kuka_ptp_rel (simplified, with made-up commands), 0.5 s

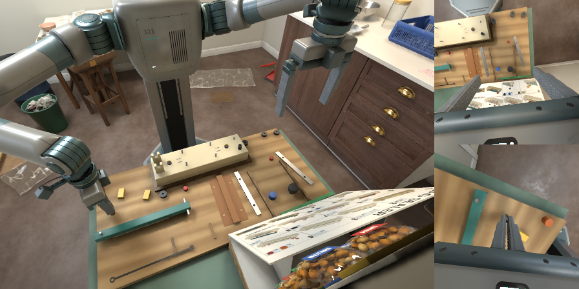R joints 82 56 -90 109 -97 85 -50, 566 -329 52, 0 0 -100, -97 -23 0, 5. L joints 117 38 -100 88 111 -98 50, 634 244 344, 0 0 -100, 0 100 0, 128. Torso joints 673. Base. Camera 982 -131 688, -63 25 -73, 36 93 0

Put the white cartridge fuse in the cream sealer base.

R: PTP_REL {A1 4.08, A2 -4.38, A3 2.54, A4 3.44, A5 3.88, A6 5.33, A7 7.43}
R: GRIP(0.0)
L: PTP_REL {A1 -0.02, A2 0.01, A3 -0.01, A4 -0.05, A5 -0.01, A6 0.00, A7 -0.05}
